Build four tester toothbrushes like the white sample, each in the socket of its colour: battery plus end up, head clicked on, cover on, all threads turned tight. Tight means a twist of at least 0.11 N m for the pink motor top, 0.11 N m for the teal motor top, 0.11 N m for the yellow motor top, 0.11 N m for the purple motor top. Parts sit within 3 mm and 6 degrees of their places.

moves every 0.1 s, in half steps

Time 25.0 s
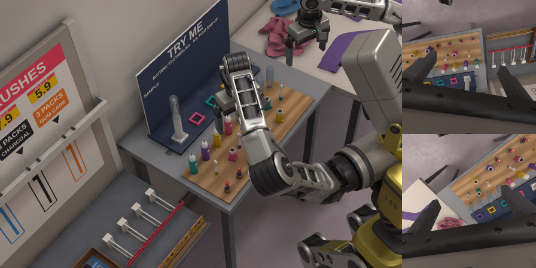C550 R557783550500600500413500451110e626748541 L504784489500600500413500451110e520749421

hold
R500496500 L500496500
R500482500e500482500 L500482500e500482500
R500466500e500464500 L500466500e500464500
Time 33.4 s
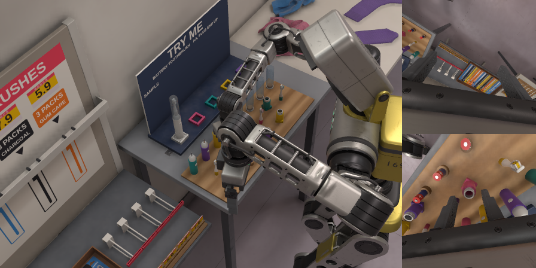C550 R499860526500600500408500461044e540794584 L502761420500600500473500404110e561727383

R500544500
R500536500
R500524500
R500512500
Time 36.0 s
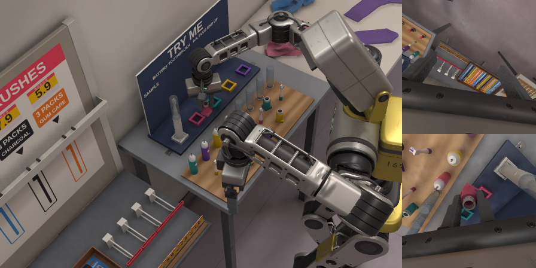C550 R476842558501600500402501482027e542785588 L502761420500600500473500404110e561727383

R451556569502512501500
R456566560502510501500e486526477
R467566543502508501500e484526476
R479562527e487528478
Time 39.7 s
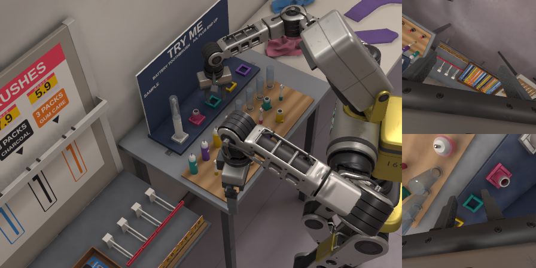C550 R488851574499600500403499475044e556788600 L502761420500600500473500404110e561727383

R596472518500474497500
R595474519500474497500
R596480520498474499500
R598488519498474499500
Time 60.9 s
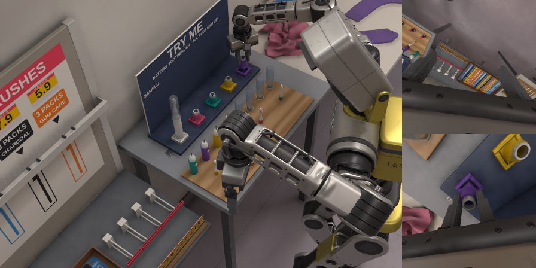C550 R513861630500600500408500462027e580790611 L502761420500600500473500404110e561727383

hold
hold
hold
R500506500
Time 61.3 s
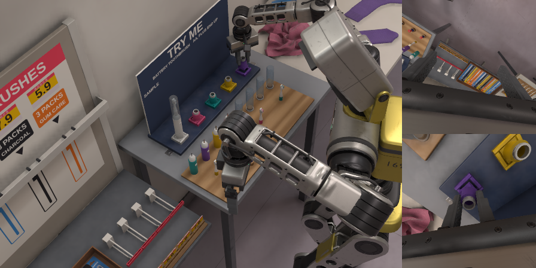C550 R512861630500600500408500462027e580790611 L502761420500600500473500404110e561727383

R498514499
R500518497e496498499
R501518498
R500516500
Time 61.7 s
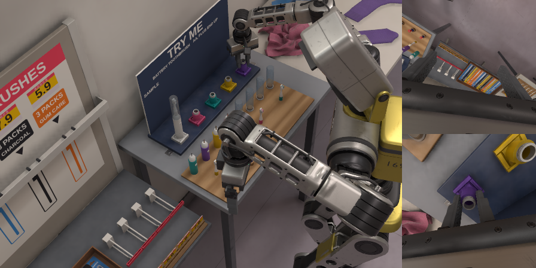C550 R513865630500600500408500462027e579791611 L502761420500600500473500404110e561727383

R500518500
R500514500
hold
R500502500
hold
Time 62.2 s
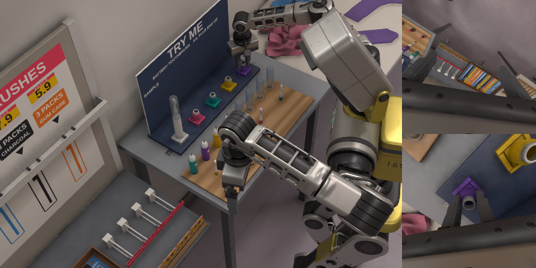C550 R512867630500600500408500462026e579792610 L502761420500600500473500404110e561727383

R500502500500500500518
hold
hold
hold
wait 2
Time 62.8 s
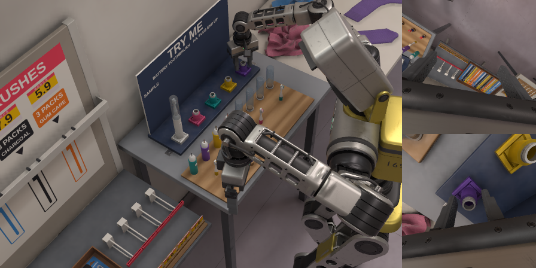C550 R512867630500600500408500462044e579792610 L502761420500600500473500404110e561727383

R500488500500500500485
R498476499
R498456490
R497442476500498500500
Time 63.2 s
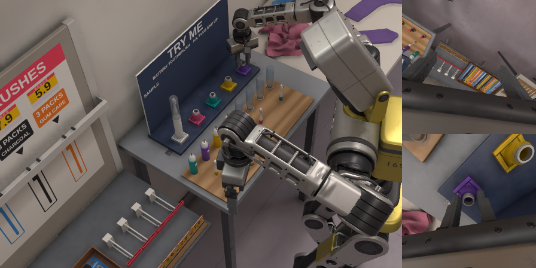C550 R512862629500600500408500462029e580790611 L502761420500600500473500404110e561727383

R494440447500496500500
R489448419500494500500
R487460406500492500500
R486468400498490499500e489488498
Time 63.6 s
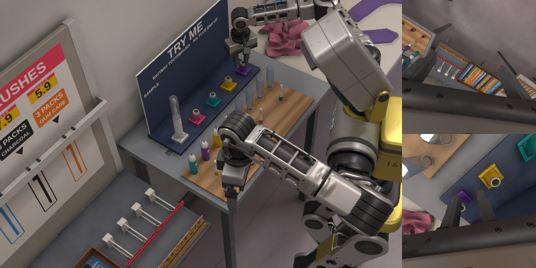C550 R510850613500600501409500458029e582787612 L502761420500600500473500404110e561727383

R485474396498488499500e480488496
R484480393500488500500e470494492
R486484395500488500500e464496490
R486486395497488500500e457496486
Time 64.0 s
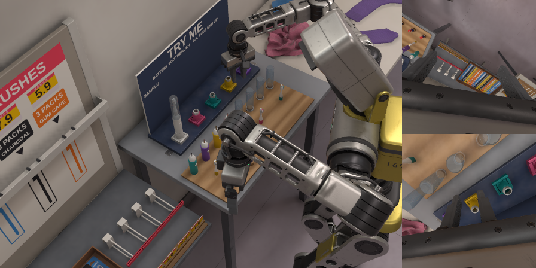C550 R507845590500600501414500450029e576785610 L502761420500600500473500404110e561727383

R486490395497486500500e454498483
R484492393500486500500
R484494393500486500500
R484496393498486499500
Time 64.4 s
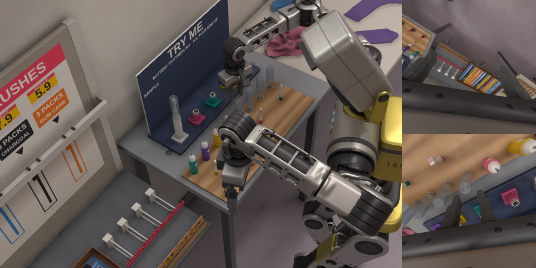C550 R503843566500600501419500441029e564785605 L502761420500600500473500404110e561727383

R486498395498486499500
R486500395500486500500e436496458
R484502393499486502500
R484504393499486502500
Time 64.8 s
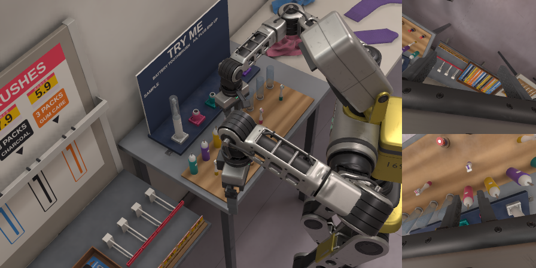C550 R500843543500600500426500432029e549785595 L502761420500600500473500404110e561728383

R486506395500486500500
R486510395500486500500
R486514395500488500500
R486518395499490502500e449508418
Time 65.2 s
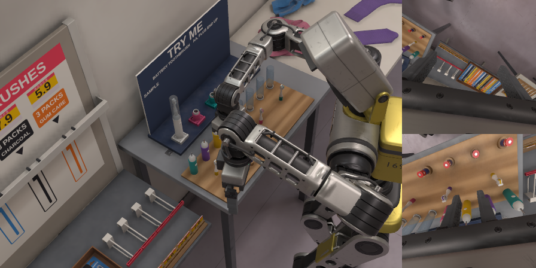C550 R497845519500600501434501425029e536787579 L502761420500600500473500404110e561727383

R486522397499490502500e456508416
R486530403498490499500e463516415
R488538420e474520427
R490542441499496502500e483520443
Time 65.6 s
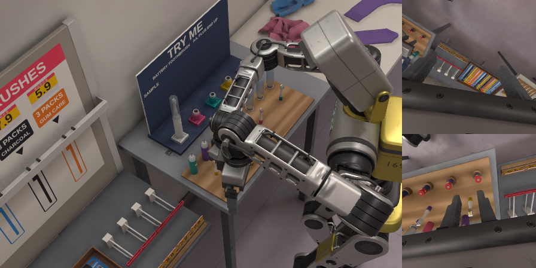C550 R494852498501600500439501421029e527790561 L502761419500600500473500404110e561727383

R495536466e494522468
R499526486
hold
R500504500
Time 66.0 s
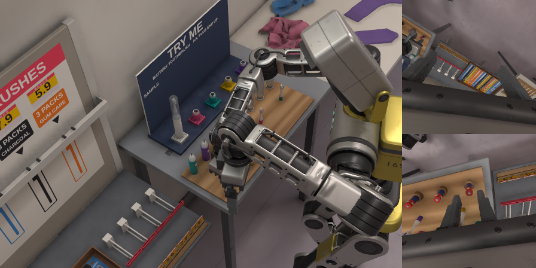C550 R493858493500600500440500420029e527794556 L502761420500600500473500404110e561727383

hold
hold
R499506502
R499514502
R500524500
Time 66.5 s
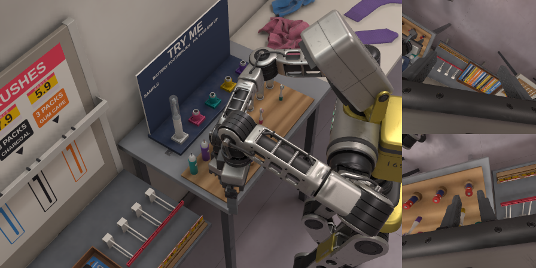C550 R493859493500600500439500420029e527794557 L502761420500600500473500404110e561727383

R500530500
R500526500
R498516499
R500508500
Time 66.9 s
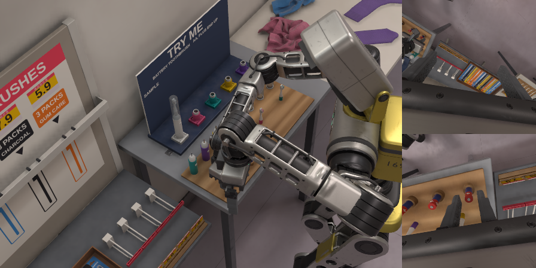C550 R493865493500600500440500420029e527797556 L502761420500600500473500404110e561727383

hold
hold
R500500500500500500481
hold
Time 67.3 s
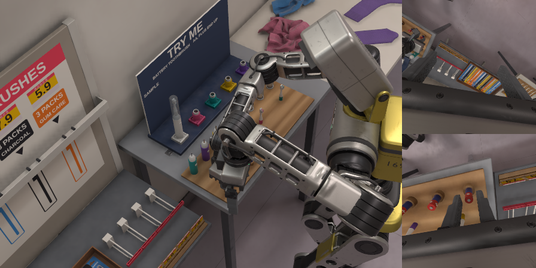C550 R493865493500600500440500420014e527798556 L502761420500600500473500404110e561727383

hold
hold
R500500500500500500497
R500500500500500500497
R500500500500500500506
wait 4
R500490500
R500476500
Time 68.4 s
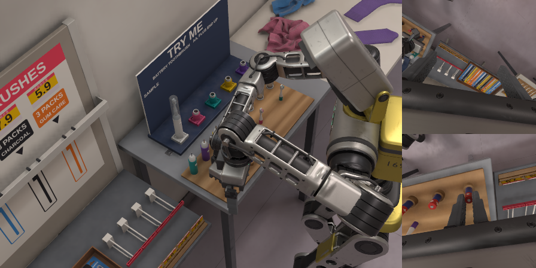C550 R493863493500600500440500420013e527797556 L502761420500600500473500404110e561727383

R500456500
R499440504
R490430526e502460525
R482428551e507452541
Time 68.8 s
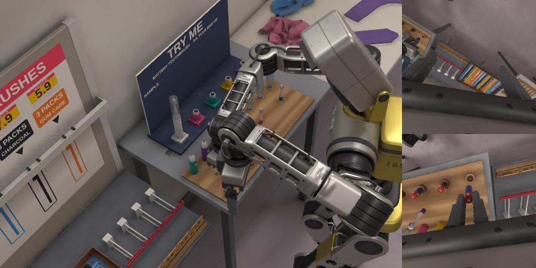C550 R491850497500600500440500420014e527791559 L502761419500600500473500404110e561727383

R477440572e515464553
R473454585e518478553
R469468593e522484554
R467476596e522488548
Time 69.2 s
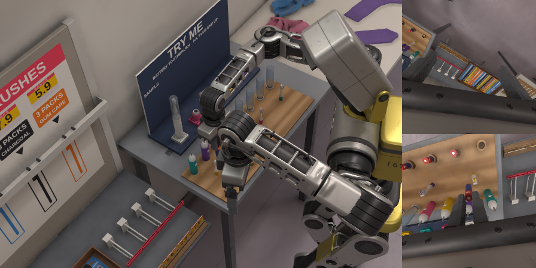C550 R485840516500600499440500420013e531785571 L502761420500600500473500404110e561727383

R467484596e521492543
R467490596e523492541
R468492597
R468496597
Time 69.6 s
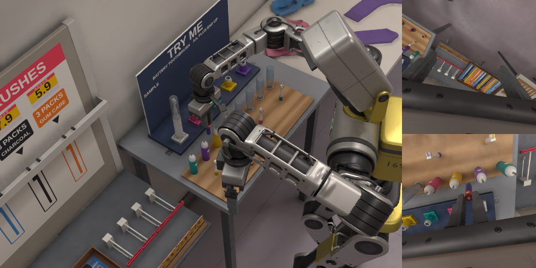C550 R478838538500600499440500420013e536783580 L502761420500600500473500404110e561727383

R467504599
R467510599
R468514594
R469520590
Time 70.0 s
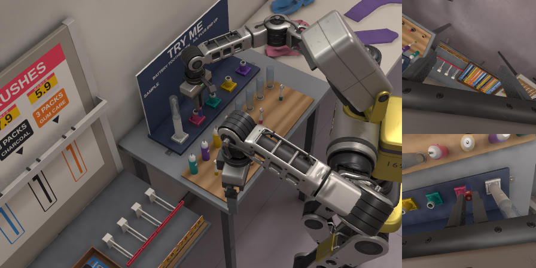C550 R471840560500600499440500420013e539785584 L502761420500600500473500404110e561727383

R474530575
R481534555
R488530532
R495522512e500504497
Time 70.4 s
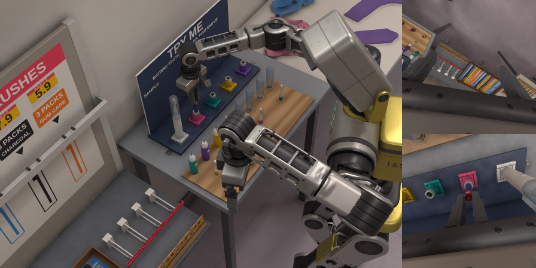C550 R467847570500600499440500420013e538788583 L502761420500600500473500404110e561727383

R500512503e500500500
Re502500501
R500500500
hold
hold
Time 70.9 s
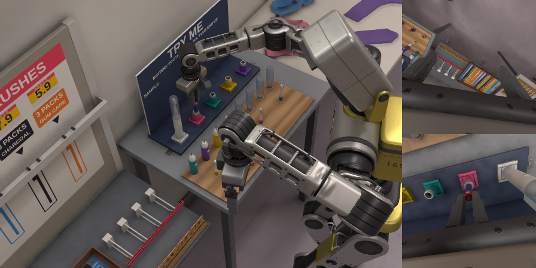C550 R467848570500600500440500420013e538788583 L502761420500600500473500404110e561727383

R499500502502500501500
R497502503
R499508502500500503500
R500516500
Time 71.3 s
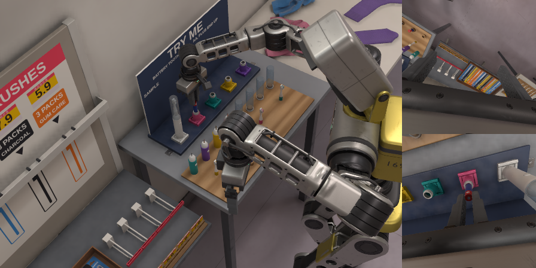C550 R467849571499600500440499420013e539788583 L502761420500600500473500404110e561727383

R500520500
R500522500
R500514500
hold
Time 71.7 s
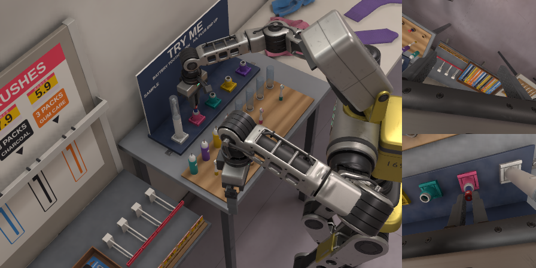C550 R467853571499600500440499420013e539790583 L502761420500600500473500404110e561727383

hold
R500520500
R500538500
R500532500
